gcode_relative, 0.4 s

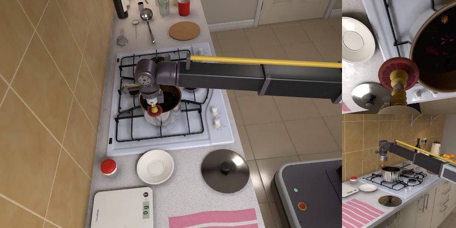R 965 -128 1088, 0 0 -100, 0 -100 0, 0. Camera 880 458 1810, 3 -61 -79, -99 7 -9

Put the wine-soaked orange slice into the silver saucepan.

G91 G1 X-14.2 Y-83.0 Z-1.7
